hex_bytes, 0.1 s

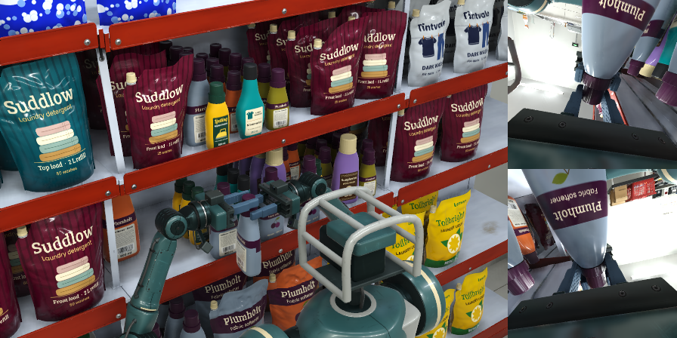R -10 878 1430, -80 0 -60, 60 1 -80, 41. L -8 846 1430, 85 0 53, -53 0 85, 32. Base. Camera 2121, 0 47 88, 100 0 0

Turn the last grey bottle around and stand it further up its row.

800800800800800800B6B8037FC801808806804653800800800
